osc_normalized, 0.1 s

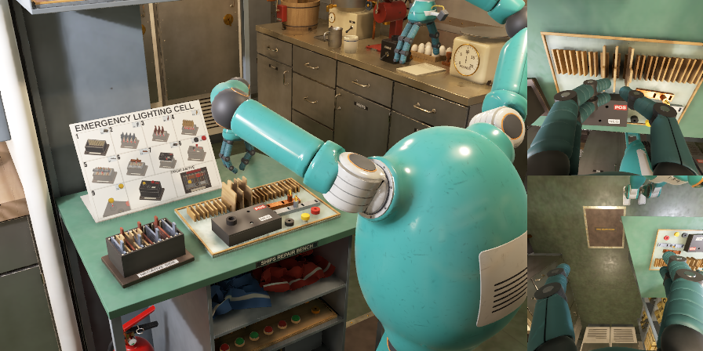R 329 -271 458, 0 0 -100, 0 100 0, 126, tips 0 -75 146, 12 74 147, -12 74 147. L 557 203 143, -1 5 -100, -6 -100 -4, 11, tips 0 15 145, 12 -14 146, -12 -14 146. Base. Camera -717 938 843, 75 -49 -45, -55 -83 -1

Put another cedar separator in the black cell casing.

[0.000, 0.000, 0.000, 0.000, 0.000, 0.000, -1.00, 0.000, 0.000, 0.000, 0.000, 0.000, 0.000, 0.000, 0.000, 0.000, 0.007, -0.031, -0.022, 0.000, 0.000, 0.000, 0.82, 0.000, 0.000, 0.000, 0.000, 0.000, 0.000, 0.000, 0.000, 0.000, 0.000, 0.000, 0.000]
